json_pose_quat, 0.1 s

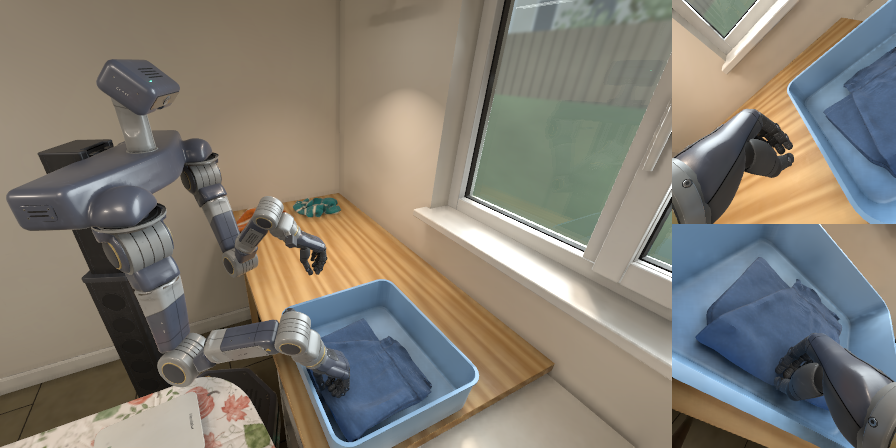R 455 -285 827, -17 -7 -98, 92 34 -18, 3, tips 15 37 125, 21 55 125, 4 56 125, -12 57 122, -28 59 109. L 434 -22 987, 0 0 -100, -94 -34 0, 4, tips 15 -38 124, 21 -56 126, 4 -57 125, -12 -57 122, -27 -59 109. Base. Camera 440 -788 1542, 7 88 -46, 100 -8 0
{"right": {"position": [0.455, -0.285, 0.827], "rotation": [0.050, -0.571, -0.816, 0.075], "gripper": 0.003, "thumb": [0.015, 0.037, 0.125], "index": [0.021, 0.055, 0.125], "middle": [0.004, 0.056, 0.125], "ring": [-0.012, 0.057, 0.122], "little": [-0.028, 0.059, 0.109]}, "left": {"position": [0.434, -0.022, 0.987], "rotation": [0.000, -0.819, 0.574, 0.001], "gripper": 0.004, "thumb": [0.015, -0.038, 0.124], "index": [0.021, -0.056, 0.126], "middle": [0.004, -0.057, 0.125], "ring": [-0.012, -0.057, 0.122], "little": [-0.027, -0.059, 0.109]}, "base": [0.000, 0.000, 0.000]}

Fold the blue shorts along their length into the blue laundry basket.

{"right": {"position": [0.454, -0.285, 0.823], "rotation": [0.055, -0.571, -0.816, 0.078], "gripper": 0.008, "thumb": [0.015, 0.038, 0.125], "index": [0.022, 0.061, 0.127], "middle": [0.004, 0.061, 0.127], "ring": [-0.012, 0.057, 0.121]}, "left": {"thumb": [0.015, -0.038, 0.125], "index": [0.021, -0.057, 0.125], "ring": [-0.012, -0.058, 0.122]}}
